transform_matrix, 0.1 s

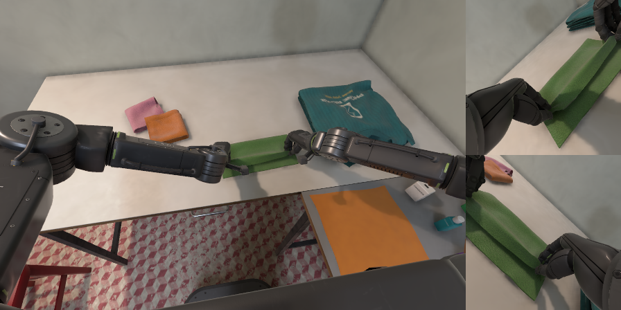R 514 -260 828, 11 11 -99, 97 21 13, 0, tips 11 32 105, 18 46 105, 2 44 107, -11 38 102, -23 40 92. L 504 -51 828, 10 -11 -99, -97 20 -12, 1, tips 13 -31 105, 18 -44 106, 3 -46 105, -10 -38 102, -23 -40 92. Base. Head -9 54. Camera 126 -13 1397, 57 -9 -81, -15 -99 0
right matrix: -0.221 0.969 0.107 0.514 0.971 0.209 0.112 -0.260 0.087 0.129 -0.988 0.828; gripper: 0.000; thumb: 0.011 0.032 0.105; index: 0.018 0.046 0.105; middle: 0.002 0.044 0.107; ring: -0.011 0.038 0.102; little: -0.023 0.040 0.092
left matrix: -0.206 -0.973 0.103 0.504 -0.975 0.195 -0.111 -0.051 0.088 -0.124 -0.988 0.828; gripper: 0.001; thumb: 0.013 -0.031 0.105; index: 0.018 -0.044 0.106; middle: 0.003 -0.046 0.105; ring: -0.010 -0.038 0.102; little: -0.023 -0.040 0.092
base: 0.000 0.000 0.000
head: -0.151 0.948

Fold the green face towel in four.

right matrix: -0.225 0.961 0.160 0.509 0.971 0.207 0.123 -0.262 0.085 0.183 -0.979 0.826; thumb: 0.017 0.066 0.087; index: 0.017 0.032 0.099; middle: 0.004 0.032 0.101; ring: -0.011 0.038 0.103; little: -0.024 0.039 0.092
left matrix: -0.212 -0.964 0.162 0.499 -0.974 0.194 -0.119 -0.050 0.083 -0.183 -0.980 0.826; gripper: 0.000; thumb: 0.017 -0.064 0.088; index: 0.016 -0.023 0.096; middle: 0.004 -0.037 0.101; ring: -0.010 -0.039 0.102
